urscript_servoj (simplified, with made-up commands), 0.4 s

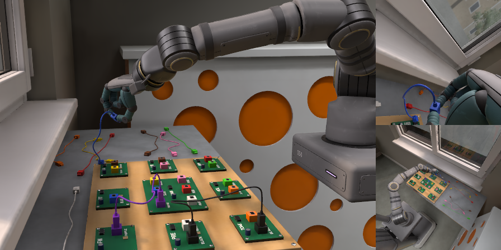R joints -58 59 -65 74 -2 46 68, 629 60 960, 17 -28 -94, 66 -68 32, 3, tips 15 27 90, 15 49 92, 6 38 54. Torso joints 509. Base. Camera 632 903 1133, -17 -96 -22, -98 18 -1
servoj([-1.0041, 1.0313, -1.1271, 1.2973, -0.0270, 0.8053, 1.1866])
rq_move(244)
set_thumb([0.015, 0.027, 0.090])
set_index([0.015, 0.049, 0.092])
set_middle([0.006, 0.038, 0.054])
set_torso([0.509])
set_base([0.000, 0.000, 0.0000])

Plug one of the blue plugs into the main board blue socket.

servoj([-1.1151, 1.1291, -1.1843, 1.1769, 0.0776, 0.9638, 1.5947])
rq_move(255)
set_thumb([0.015, 0.031, 0.089])
set_index([0.016, 0.045, 0.090])
set_middle([0.006, 0.037, 0.053])
